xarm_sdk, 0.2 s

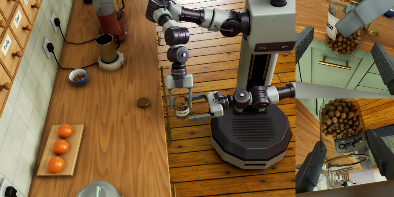R 470 -452 87, 56 2 -83, -3 100 1, 69. L 461 -418 59, 12 -99 -10, -99 -12 0, 104. Camera 1323 -406 1118, -65 -14 -74, -7 99 -13
right.set_servo_cartesian([469.9, -452.0, 86.8, 179.6, 34.4, -178.5])
right.set_gripper_position(563)
left.set_servo_cartesian([461.0, -417.8, 59.5, -177.5, -84.0, -85.5])
left.set_gripper_position(849)

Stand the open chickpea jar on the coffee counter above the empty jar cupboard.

right.set_servo_cartesian([476.9, -512.2, 90.5, 180.1, 34.2, -182.2])
right.set_gripper_position(487)
left.set_servo_cartesian([460.9, -418.3, 59.3, -176.9, -84.1, -86.1])
